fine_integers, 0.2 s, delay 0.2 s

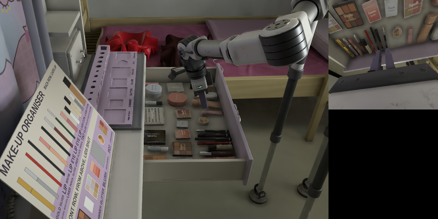R 541 -26 138, -27 5 -96, -18 -98 0, 12. Base. Camera 884 899 804, -17 -80 -58, -98 20 2
54130,-2571,13765,-30698,2713,4347,1226,0,0,0

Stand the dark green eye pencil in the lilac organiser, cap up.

50159,-2826,7940,-29373,2838,8955,1226,-1,3,0
